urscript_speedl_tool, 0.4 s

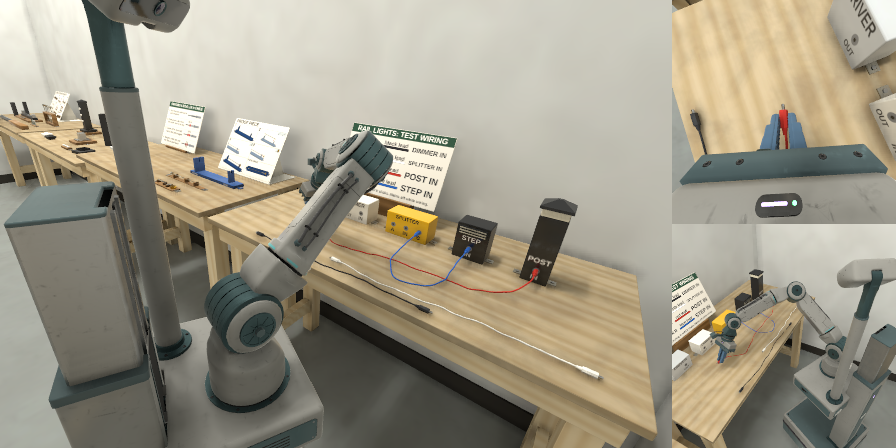R -71 443 1113, -28 87 40, 82 0 58, 11. Base. Camera 519, 2 41 91, 100 -5 0

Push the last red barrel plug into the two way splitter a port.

speedl(in_tool([-0.095, 0.090, -0.069, -0.36, 0.02, 0.62]), a=5)
rq_move(254)
set_base([0.000, 0.000, 0.000])
